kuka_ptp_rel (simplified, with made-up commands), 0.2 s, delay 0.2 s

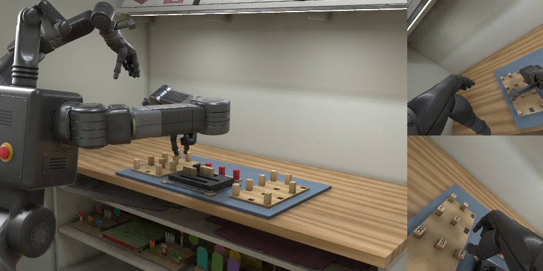R joints 102 41 -88 104 57 -84 77, 574 -171 84, -2 0 -100, 98 -22 -1, 16, tips 15 25 125, 15 69 126, 6 43 74, -10 40 65, -22 39 59. L joints 129 17 -77 85 82 -100 67, 514 18 345, 0 0 -100, -100 0 0, 96, tips 15 12 123, 21 -106 124, 4 -106 125, -13 -107 122, -28 -104 102. Torso joints 185. Base. Camera -835 -1013 466, 87 46 -19, 48 -88 2

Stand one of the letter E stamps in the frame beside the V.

R: PTP_REL {A1 -1.01, A2 -2.33, A3 0.05, A4 -3.10, A5 -0.96, A6 1.56, A7 -0.43}
R: GRIP(15.9)
L: PTP_REL {A1 0.01, A2 0.00, A3 0.01, A4 0.08, A5 0.01, A6 -0.03, A7 0.07}
